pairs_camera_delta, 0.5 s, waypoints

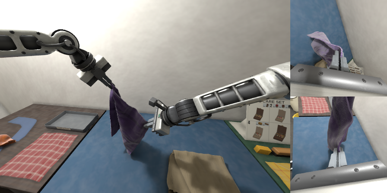R 10 131 448, -59 42 69, 22 -74 64, 3. L -155 -50 440, 37 50 78, 63 -76 19, 3. Base. Head -2 28. Camera 1384, 0 -88 -47

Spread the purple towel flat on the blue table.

R: position x=+32 y=-38 z=+6 rotation rx=+5.0 ry=+11.7 rz=-8.1 grip=-3 | L: position x=-7 y=+12 z=+21 rotation rx=+2.7 ry=-9.8 rz=-7.6 grip=-3 | base forward=+0 left=+0 turn_left=+0.0
